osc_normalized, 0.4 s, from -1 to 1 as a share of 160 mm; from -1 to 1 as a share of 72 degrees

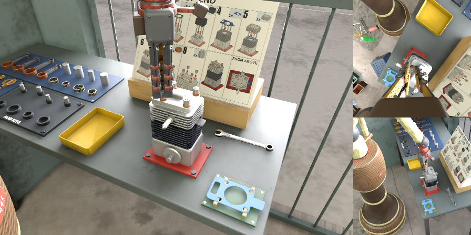R 529 167 226, 0 1 -100, 20 98 1, 13. Camera 403 -329 542, 24 75 -62, 95 -31 -1

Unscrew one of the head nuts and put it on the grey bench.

[0.000, -0.003, 0.003, -0.002, 0.000, -0.058, 0.59]
